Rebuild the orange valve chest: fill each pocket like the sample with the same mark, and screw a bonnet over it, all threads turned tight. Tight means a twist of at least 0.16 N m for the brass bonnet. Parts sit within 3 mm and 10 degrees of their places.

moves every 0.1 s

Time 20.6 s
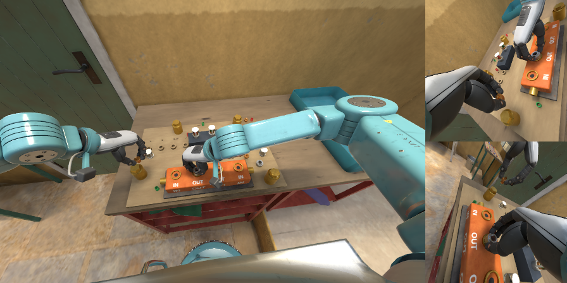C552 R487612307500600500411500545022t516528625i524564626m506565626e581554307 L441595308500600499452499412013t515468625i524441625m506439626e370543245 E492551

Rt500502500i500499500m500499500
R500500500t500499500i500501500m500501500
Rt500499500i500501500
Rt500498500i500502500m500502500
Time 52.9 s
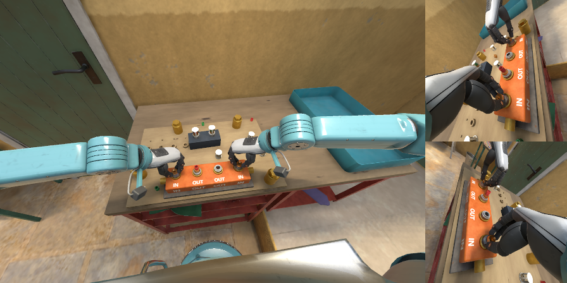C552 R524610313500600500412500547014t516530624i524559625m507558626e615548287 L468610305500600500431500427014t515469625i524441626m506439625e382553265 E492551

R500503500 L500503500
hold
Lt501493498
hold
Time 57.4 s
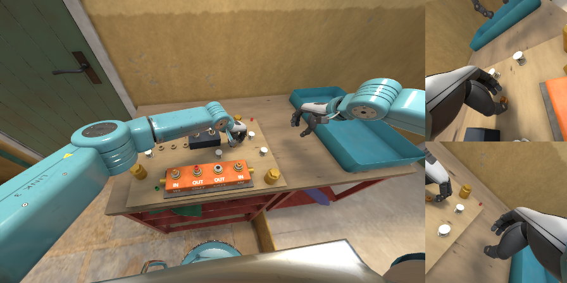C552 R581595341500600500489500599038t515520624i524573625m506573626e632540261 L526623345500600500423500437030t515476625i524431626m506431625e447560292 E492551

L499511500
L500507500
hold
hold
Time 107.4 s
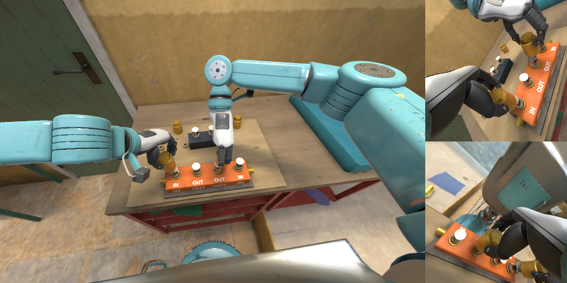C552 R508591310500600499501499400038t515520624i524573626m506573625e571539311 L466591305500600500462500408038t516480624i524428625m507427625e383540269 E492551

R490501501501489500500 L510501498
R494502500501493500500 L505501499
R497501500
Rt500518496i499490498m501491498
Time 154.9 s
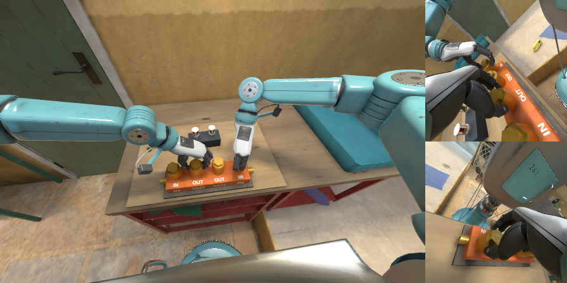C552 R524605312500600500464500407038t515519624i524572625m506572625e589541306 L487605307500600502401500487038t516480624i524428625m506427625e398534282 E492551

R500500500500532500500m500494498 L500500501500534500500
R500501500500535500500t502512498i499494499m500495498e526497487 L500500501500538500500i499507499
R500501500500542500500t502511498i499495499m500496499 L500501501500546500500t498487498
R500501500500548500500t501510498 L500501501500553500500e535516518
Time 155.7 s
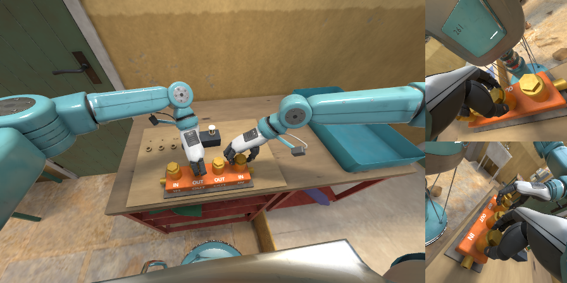C552 R524605312501600501400501503039t514519624i523572625m506572625e611534292 L487605307503600500463501593038t516480624i524427626m506427625e421545293 E492551

R500501499499536501500i499493499m500494498e510503490 L501500500500539501500t497490498i499506499
R500501499499537501500e509521491 L501500500500540501500
R500502499500538500500t503512498i500495499m500495499e507533493 L501501500501541501500t498491499i499505499m500505499
R500502500500542499500t502505499i500498499m500497499 L501501500501545500500t499496500i500502500m500502500
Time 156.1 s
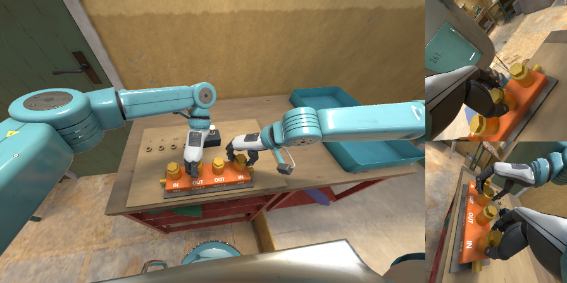C552 R524605312501600500415501553039t514519624i524572625m506573625e615540288 L487605307502600499519500598038t516480625i523427626m506427625e435544295 E492551

R500502500500546500500t501500500i500501500m500499500 L501501500500549500500t500501500i501500500m500499500e530503501
R500501500500524501500t501498500m500501500 L501501500500525501500i500499500
R501501500500486500500t501498500i500502500m500501500 L501501500500483501500t500502500i500498500m500498500e493504499
R501502500500462499500t501497500i500502500m500502500 L499500500501457501500t500502500i499498500m500498500
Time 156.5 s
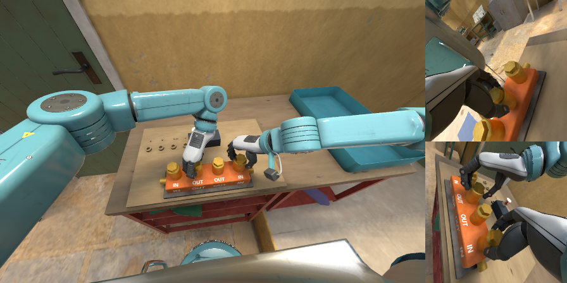C552 R524605312501600500422501563043t514517624i524575625m506575625e614544289 L487605307502600499530501595043t516482625i524425626m506425625e440545295 E492551

R500501500500458499500t500496500i500504500m500503500 L499500500500453501500t500504500i499497500m500496500e468504497
R500500501500460500500t500497500m500503500 L500501500500455500500i499497500
R500499502500461500500m500503500 L500500500500456500500t499502500i500497500
R500499501500461500500 L499500500500456500500
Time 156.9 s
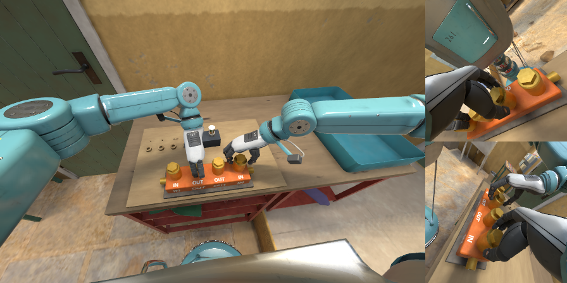C552 R525605313501600500400501510050t514514624i524578625m506579625e614539289 L487605307501600500465500594049t516486625i523421626m506421625e426547293 E492551

R500499500500458500500t501501500i500501500 L499500500500454500500t499500500
R500500500500453501500 L500500500500449499500
R499500500499451501500 L500500500500446499500e454496481
R499500499499451500500 L500500500500447499500
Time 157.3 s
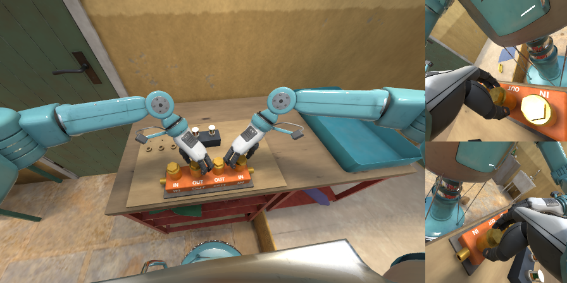C552 R524605313500600500416500446050t515515624i524578625m506579625e606542296 L487605307501600502411500545050t515486625i523421626m506421625e408548287 E492551

R499500499500454500500e466502522 L500500500500450500500
R500500499501460500500 L500500499500455500500
R500499500501464500500 L500499499500459499500
R501501500500465500500t500504500i500496500m500496500 L501500499499461499500t500496500i500504500m500504500e489497493
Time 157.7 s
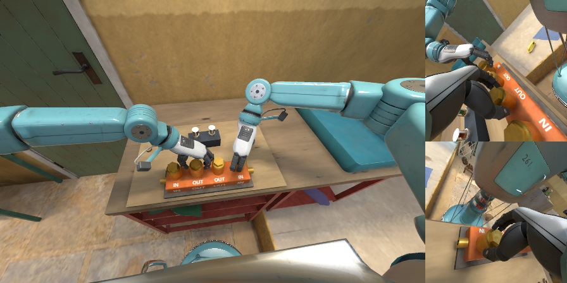C552 R524605312500600500460500408049t515515624i524578625m506579625e593543304 L487605307499600502402500482049t515486625i523421626m506421625e397541282 E492551

R500501501500464500500t500505500i500495500m500495500 L501500499499461499500t500495500i500505500m500505500e493520493
R500500501500463499500t500505500i500495500m500495500 L501500500500459500500t500495500i500506500m500505500e497540493
R500499500501460499500t500504500i500496500m500496500e469495510 L500500501501454500500t500495500m500504500e507543497
R500500500501455500500i500498500m500498500 L500500502501448500500t500496499i500502499m500502499
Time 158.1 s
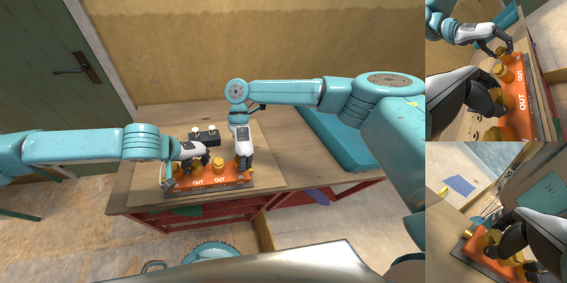C552 R525605312500600500516500401041t516519624i524574625m506574626e581543309 L487605307499600501430500428040t515481625i524426626m507425626e397554279 E492551

R500500500500473500500t500509498i500496499m500497498 L500499502501467499500t501491498i500505498m500505498
R500501500500511500500t500514497i499494499m500495498e505499499 L500499501501507500500t501487497i499507498m500507498
R500501500500539500500 L500499501500537500500
R500500500500548500500t501514498i499492499m500493499 L500500500500547500500t501486497i499507499m500507498
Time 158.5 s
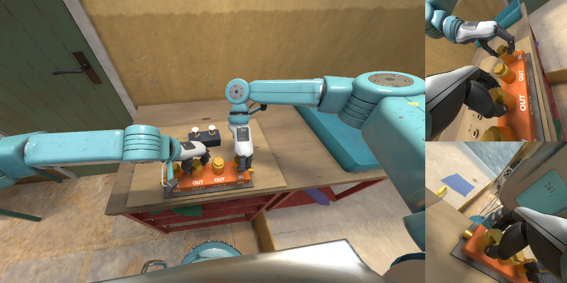C552 R524605313500600500496500400039t515520624i524574625m506574625e581543309 L487606307499600501421500439038t516480624i523427625m507426625e397555279 E492551

R500500500500547500500t501510499i499494499m500495499e536501487 L500499501500546500500
R500500500500544500500t501509499 L500499501500544499500
R500500500500543500500t502510498 L500499501500543499500t500486497
R500500500500545501500t502510498e535498481 L500499501500545499500
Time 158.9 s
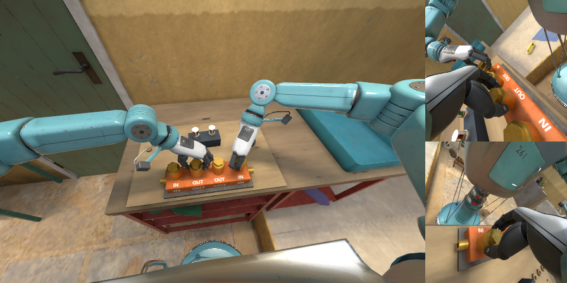C552 R524605313501600501436501423039t515520624i524573625m506573625e596543303 L487606307500600502400500499038t517480624i524427625m507427625e397549280 E492551

R500500500500547501500 L501499501500547500500
R500500500500549500500 L501499501500549500500
R500500500500550500500t501512498e530490477 L501499501500550500500
R501501500500547501500t501513498i500494499m500494499 L501499501500547500500t498486498
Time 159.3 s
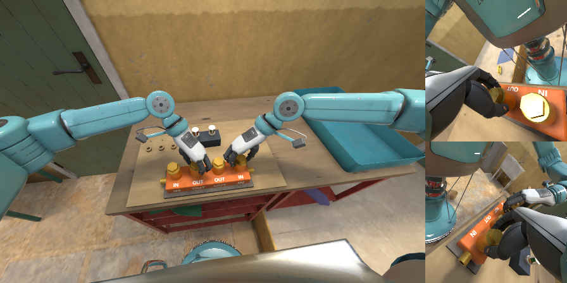C552 R525605313501600501401501483039t515520624i524573625m506573625e610541293 L487606307502600501423501563038t517480624i524427625m507427625e408552287 E492551

R501501500500542501500t501515498i499493499 L501499501500543500500
R500501500499540500500e512502489 L502499500500540500500
R500501499499540500500t502514497e509517490 L502499500500540501500e538491513
R500501500500541501500t502512498i499494499e505527492 L502499500500541501500t497488497i500506499m500506499
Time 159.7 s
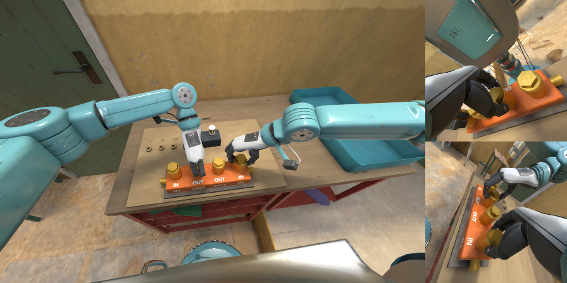C552 R525605312501600500408501540038t514520624i524573625m506573625e616541288 L487605307502600500471501596038t517480625i524427625m507427625e423551292 E492551

R500501500500544500500t502505499i500497499m500498499 L502499500501544501500t499494499i500503500m500503500
R500501501500548500500t501500500i500501500m500501500 L501499500501547500500t500501500i499500500m500499500e539490507
R500500501500537501500t501499500i500501500m500501500 L501499500500536501500i499499500
R500500501501518501500t501499500i500502500m500502500 L501499500500517501500t499502500i500498500m500498500
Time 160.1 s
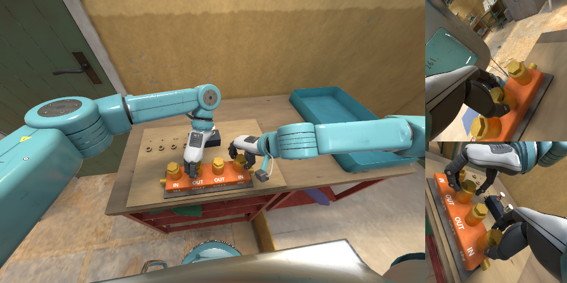C552 R524605312499600500443500582042t514518624i524575625m507575625e612550290 L487605307502600499525501597041t518482625i524425625m507426625e437548295 E492551

R500500501t501498500i500503500m500502500 Lt499502500i500498500m500498500
Rt500496500i500504500m500504500 Lt499504500i500497500m500496500
Rt500496500 Lt500503500m500498500
Lt499502500m500498500
Rt501499500 Li500499500
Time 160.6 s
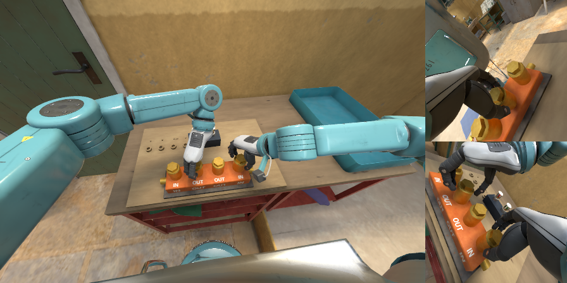C552 R524605313500600500444500583050t514514624i524579625m507579625e612550290 L487605307502600499526501597048t517485625i524422625m507422625e438548295 E492551

R501501499t501500500 Lt498500500
Rt501501500
hold
hold
R500500500499479499500 L500501500500477500500e484500499
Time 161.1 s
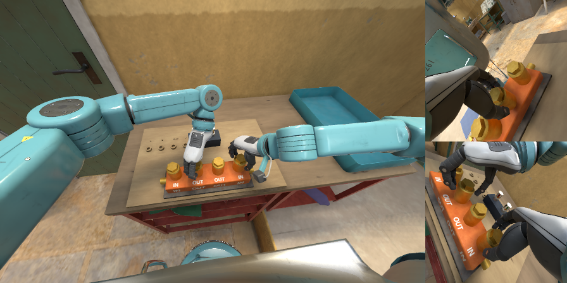C552 R525605312500600500444500583050t515515624i524579625m507579625e612550290 L487605307502600499526501597049t515485625i524422625m507422625e438548295 E492551

R500501499499459499500 L500501500500455500500
R500500501500454500500 L499500500500448500500
R500499501500457501500 L499499500500451500500e457503491
R500498501500459501500 L500499500500454499500
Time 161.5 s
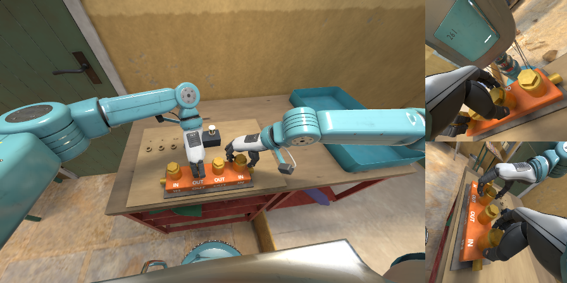C552 R525606312501600499407501537050t515515624i524579625m507579625e616544287 L487605307501600501460500592049t515485625i524422625m507422625e423549292 E492551

R500499501500459501500 L500500500500455499500
R499500500500458500500 L500500500500454499500e460497484
R499500500500454500500 L499500500499450500500
R500500499500452500500 L499500500500447500500e463485482
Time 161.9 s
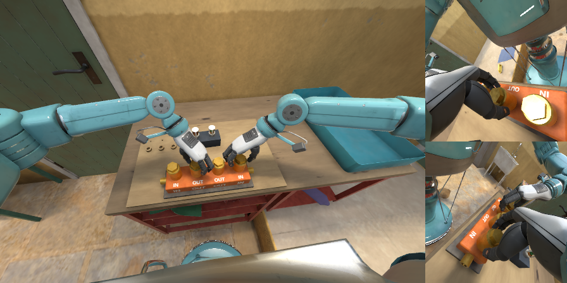C552 R525606313501600500403501477050t515515624i524579625m507579625e611544292 L487605307500600502411500546049t515485625i524422625m507422625e406548286 E492551

R500500499500456501500e473504521 L500500500500451499500e472478486
R500499500500461501500 L500499500500457499500
R500500500500465500500 L500500499500461499500e488489492
R500500500500465500500 L501500498499462499500e490512492
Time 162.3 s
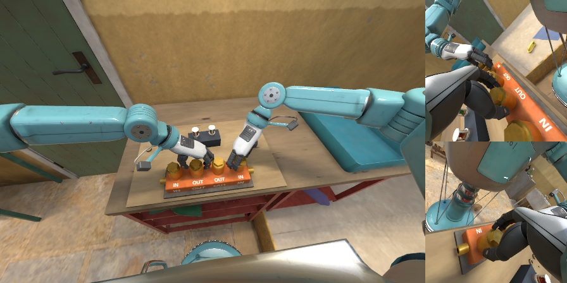C552 R525605312500600500432500426050t515515624i524579625m507579625e600546300 L487605307499600502402500482049t515485625i524422625m507422625e397540281 E492551

R499500500501465500500 L501500499499462499500e494532492
R499500500501464500500t500503500i500497500m500497500 L500500501500459500500t500496500i500503500m500503500e501541494
R500500500501458499500t500505500i500495500m500495500 L500500502501452500500t500495500i500505500m500505500
R500500500500452499500t500505500i500495500m500495500 L501500502501445500500t500495500i500505500
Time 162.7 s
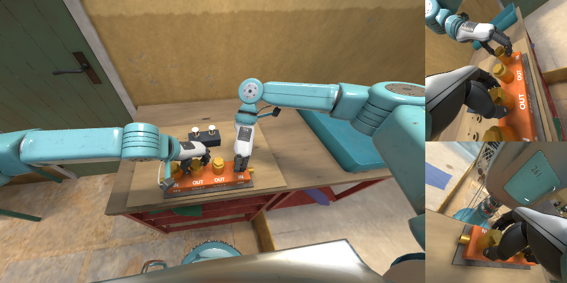C552 R525605312500600501481500402045t515517624i524576625m507576625e587546306 L487606307499600501429500429044t515483625i524424625m507424625e397554279 E492551

R500500501500450499500t499500500i500499500m500498500e463496512 L501499502501443500500t500499500i500501500m499500500
R500501500500459500500t500504500i500499500 L500499501501452500500t500495499i500501499m499501499
R500500500500494500500t500509499i500497500m500497499 L500500500501490500500t501489498i500504499m500504499
R500500500500530500500t501514497i499494499m500495498e520501494 L500500500500529501500t501486497i499506499m500506498
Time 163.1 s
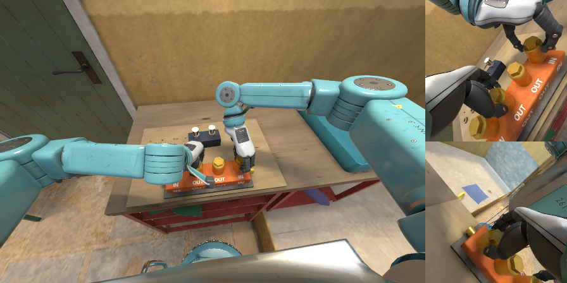C552 R524605312500600500528500404041t515519625i524574625m507574625e577545309 L487605307499600501477501403040t515480624i524426625m506425625e408561284 E492551

R500500500500548499500 L500500500500548501500
R500500499500551500500t502515497i499492498m500493498 L500500500500551500500t500486497i499507499m500507498
R501500499500549500500i499492499e540500484 L500500500500549500500m500507499
R501500499500546500500i499493499 L500500500500546500500e490471500
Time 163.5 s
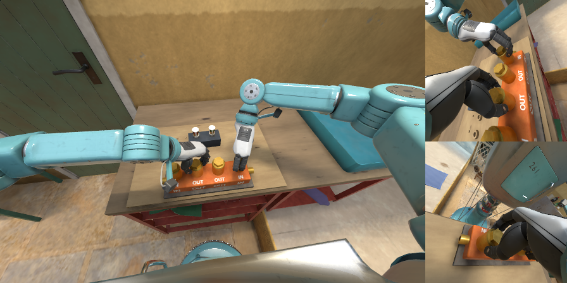C552 R525606312500600500460501409038t514520624i524573625m507573624e592546304 L487606307499600502420500440038t516480624i524427625m506426625e396554279 E492551

R500500500500543500500 L500500501500543499500
R501500500500542501500 L500500502500541499500
R501500500500542501500e531496479 L500500502500542500500
R501500500500545500500 L501500501500545500500
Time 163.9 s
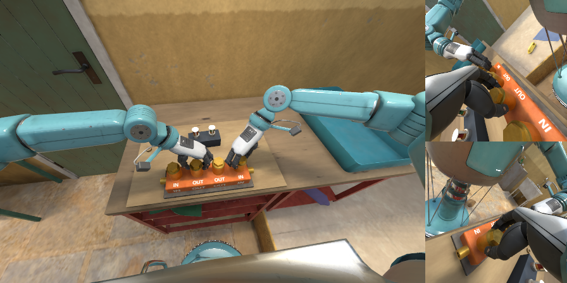C552 R525606312500600500414500449038t514520624i524573625m507573625e606545296 L487605307500600502400500497038t516480624i524427625m506427625e397547281 E492551

R500500500500547500500 L501500501500547500500
R500500500500546500500 L501500501500546500500
R501500499500543500500 L501500501500545500500
R501501499500543500500t504515497e511514486 L501500500500544501500
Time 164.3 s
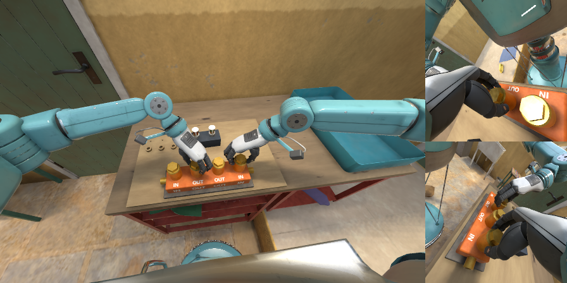C552 R525606312501600499401501513038t514520624i524573625m507573625e615543289 L487605307502600501419501559038t517480624i524427625m506427625e409551287 E492551

R500501499501543500500e507529488 L501500500500544501500t497486497
R501500499501546500500t502508499i500496499m500497499e499533494 L501500500500546501500t498493499i500503499m500503499
R500500500500549500500t499500500i500499500m500499500 L501500500500549501500t501500500i500501500m500501500
Rt500499500i500501500m500501500 L501500500500529501500t500501500i500499500m500499500e527495507
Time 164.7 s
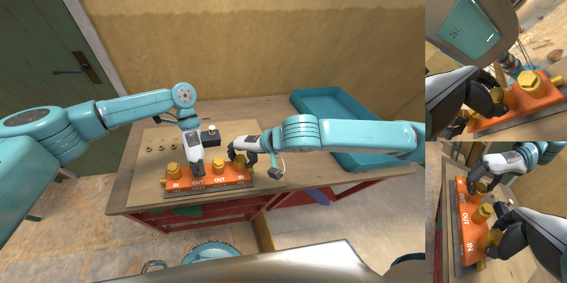C552 R525605312500600499430501571040t514520624i524574625m507574625e615554286 L487605307503600499472501596039t517481624i524427625m506427625e426551293 E492551

R500500500501491500500t500498500i500501500m500501500 L501500500501489501500t500501500i500498500m500498500
R501501499501462499500t501498500i500502500m500502500 L500500500501459501500t499502500i500498500m500497500
R500500500500454500500t500497500i500502500m500502500e507481497 L499500499500451500500t499502500i500498500m500497500e456503486
R500499501500455501500t500497500i499503500m500503500 L499500499499452500500t500503500i500498500m500497500
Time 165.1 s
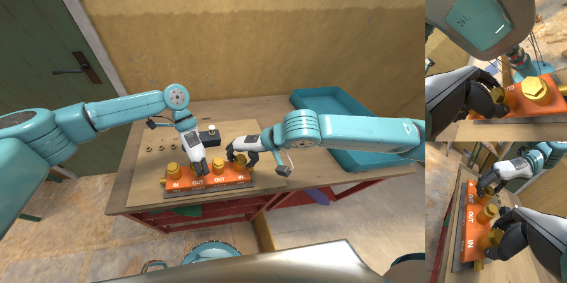C552 R525606312501600499410501543045t514517624i524576625m507577625e616550286 L487605307502600501438500579044t517483624i524424625m506424625e416551290 E492551

R500499501500456501500 L500500500499453500500t500502500
R500500500500456500500t501499500i500502500m500501500 L500501500500453500500t499501500i500498500e464494483
R500500500500457500500 L500501500500454500500m500499500
R499499500500458500500 L500500500500455499500t498500500
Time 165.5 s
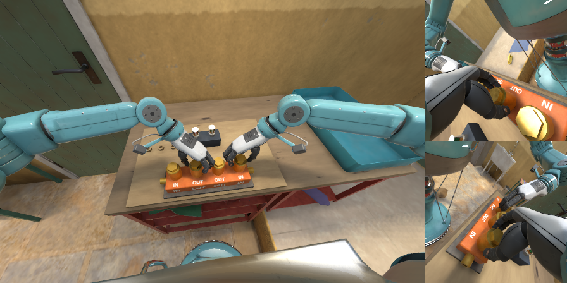C552 R525605312501600500402501481049t514515624i524579625m507579625e612549290 L487606307500600502402499522048t517485624i524422625m506422625e401548283 E492551

R499500499500459500500 L500499499500457499500
R500500499500459500500 L500499499500458499500e487505489
R500500499500460500500 L501500499500458500500e494528489
R500500500501457500500 L501501500500454500500e502539492
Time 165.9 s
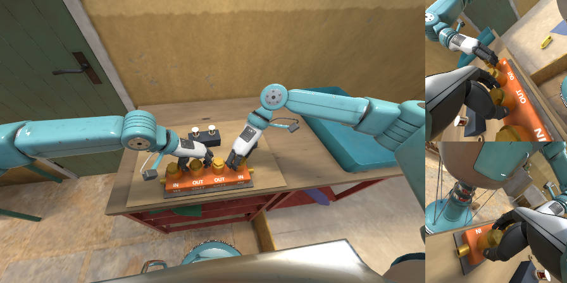C552 R525606312500600500429500430049t514515624i524579625m507579625e601551299 L487606307499600502408500462049t515485624i524422625m506421625e395551279 E492551

R500501500501453500500t501502500i500498500m500499500 L500500502500448500500t500498500i500502500m500501500
R500501501500450500500t501505500i500495500m500495500e460497520 L500499502501445499500t500495500i500505500m500505500
R500500501500449499500i500495500 L501499502501445500500t500495500
R500500500501449499500t500504500i500495500m500496500 L500500501501445500500t500495500i500504500m500505500
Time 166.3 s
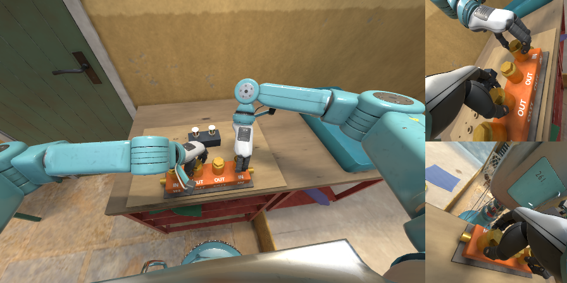C552 R525606312500600500492500400042t515518624i524575625m507575625e585551306 L487606307499600501460500408042t515482624i524426625m506425625e404563281 E492551

R500500499501452500500t500502500i500499500m499500500e467491511 L500500500500448500500t500498500i499500500m500501500e548515517
R500500500500483500500t500508499i500498499m500498499 L501500500500479501500t501492499i499502500m500502499e520494512
R500500500500522499500t500514498i499495499m500496499 L500500500500520502500t502487497i499505499m500506498
R500501500500545500500m500495499 L499500500500544501500t501487497i500506499
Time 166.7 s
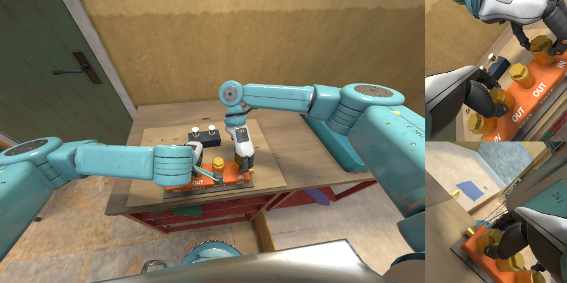C552 R524606312500600500516500401040t515520624i524574625m506574625e580549308 L487606307498600500487500401039t516480624i523427625m506426625e411564284 E492551

R500500499500550500500t502515497i499493499m500493499e538502487 L499500500500550500500t500486497i500507499m500508498
R500500499500551500500i499492499 L500500500500551500500
R500500499500551500500i499493499 L500500500500552500500
R500500500500549501500e540499478 L500500501500550499500
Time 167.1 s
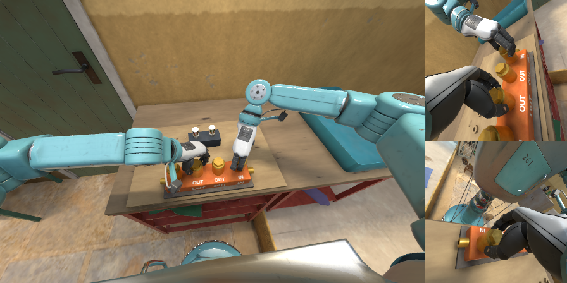C552 R525606312501600501446501416038t515520624i524573625m507573625e596550302 L487606307498600501424500435038t516480624i524428625m506426625e397556279 E492551

R501500500500546501500 L500500501500546499500
R501500500500544500500 L500500501500544499500
R500500500500544500500 L500500502500544500500
R500501500500544500500e525492480 L500500502500544500500
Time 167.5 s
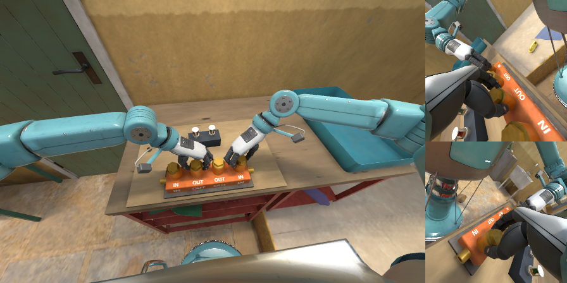C552 R525606312501600500406501467038t514520624i524573625m507573625e609549293 L487606307500600502400500494038t517480624i524428625m506427625e397550280 E492551

R501501500500543500500 L501500501500543500500t498486498m500506499
R501500500500543500500t503514498 L501500501499543500500
R500501499499543500500e511509487 L501500501499543500500
R500501499499543500500t503513498i499494499e505523490 L501500501500544500500
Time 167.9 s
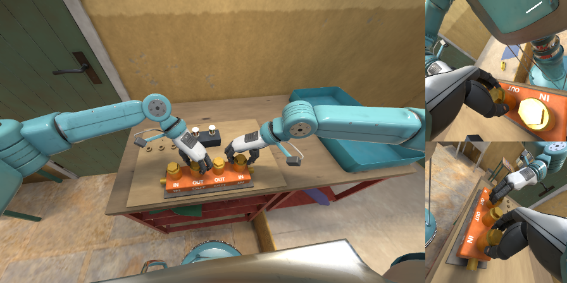C552 R525606312501600500404501529038t514520624i524573625m506573625e616548287 L487606307501600501416501554038t517480624i524428625m507427625e408553286 E492551

R501501500500546500500t502507499i500497499m500497499 L501500501500546500500t498493499i499503500m500503499
R500501500501549500500t501500500i501500500m500499500 L502500501500549500500t500501500i500501500m500501500
R500500500501540500500t500499500i500501500m500501500 L502500500500539500500i500499500m500499500
R500500501500521500500t500498500i499501500m500501500 L502500500500520501500t499502500i500499500m500498500
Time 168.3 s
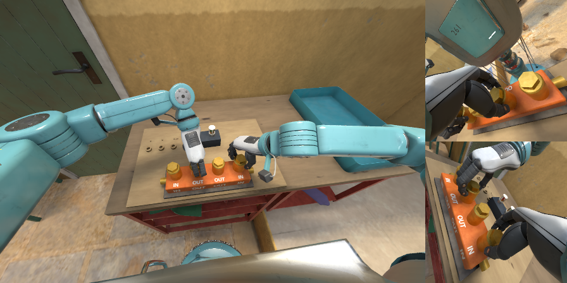C552 R524606312500600500440500580041t514519624i524574625m507575625e613557287 L487606307503600500464501593041t518482625i525426626m507426625e423553292 E492551

Rt501498500i499502500m500502500 L500500500500506501500t499501500i500498500m500497500
Rt501497500i500503500m500502500 Lt499502500i500497500m500497500
R501500500501500500500t501496500i500503500m500503500 Lt500503500i500496500m500497500
Rt500497500 Lt500503500
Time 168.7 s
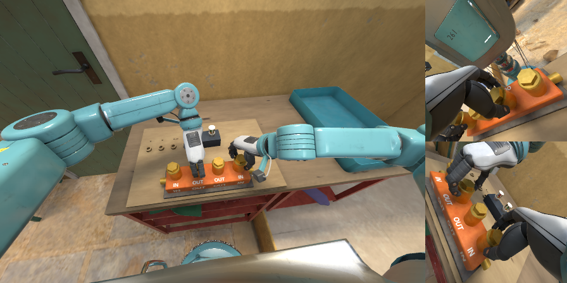C552 R525606312500600500444500583047t515516624i524577625m507577625e612558288 L487606307502600500468501595046t517484625i524423626m507423625e425553292 E492551

R500500500500500500500t500499500 Lt499502500
Ri500501500 Lt499500500
hold
R500500500500497500500 L500500500500497500500t499500500i499500500
